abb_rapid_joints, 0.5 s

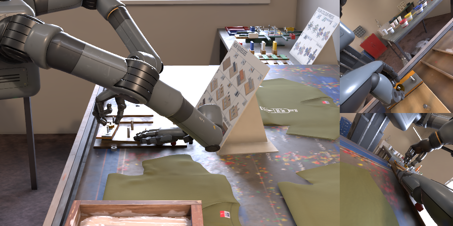R joints 60 45 -96 61 -29 73 54, 479 -103 -24, -17 25 -95, -54 79 31, 29, tips 58 103 74, 33 143 96, 6 154 100, -22 144 97. L joints 97 33 -114 92 -54 82 30, 363 49 62, 0 1 -100, 86 -51 0, 23, tips 21 -27 123, 26 -69 124, 6 -65 124, -14 -42 58. Torso joints 694. Base. Camera -84 -1615 657, 35 88 -32, 93 -37 0
T_ROB_R: MoveAbsJ [60.5,45.5,-96.0,60.7,-29.1,73.2,53.9], vmax, fine, tool0;
T_ROB_R: g_MoveTo 29.1;
T_ROB_R: Set_thumb [58.0,102.8,74.3];
T_ROB_R: Set_index [33.4,143.2,96.0];
T_ROB_R: Set_middle [5.6,153.6,100.5];
T_ROB_R: Set_ring [-21.9,144.3,97.2];
T_ROB_L: MoveAbsJ [97.1,32.6,-114.4,91.6,-54.1,82.2,30.4], vmax, fine, tool0;
T_ROB_L: g_MoveTo 23.0;
T_ROB_L: Set_thumb [20.9,-27.4,123.2];
T_ROB_L: Set_index [25.5,-68.9,124.1];
T_ROB_L: Set_middle [5.6,-64.8,124.0];
T_ROB_L: Set_ring [-13.5,-42.5,57.5];
Set_torso [693.7];
Set_base [0.0,0.0,0.0];

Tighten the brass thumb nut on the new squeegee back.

T_ROB_R: MoveAbsJ [60.8,45.5,-96.6,60.9,-30.2,71.9,54.7], vmax, fine, tool0;
T_ROB_R: g_MoveTo 13.8;
T_ROB_R: Set_index [33.3,141.8,96.9];
T_ROB_R: Set_middle [4.6,142.0,111.6];
T_ROB_R: Set_ring [-22.0,143.7,96.7];
T_ROB_L: MoveAbsJ [95.4,36.3,-113.9,91.9,-50.2,79.7,36.6], vmax, fine, tool0;
T_ROB_L: g_MoveTo 24.7;
T_ROB_L: Set_thumb [17.4,-25.9,123.2];
T_ROB_L: Set_index [25.5,-66.9,124.1];
T_ROB_L: Set_middle [5.6,-67.7,124.1];
T_ROB_L: Set_ring [-13.4,-40.8,65.7];
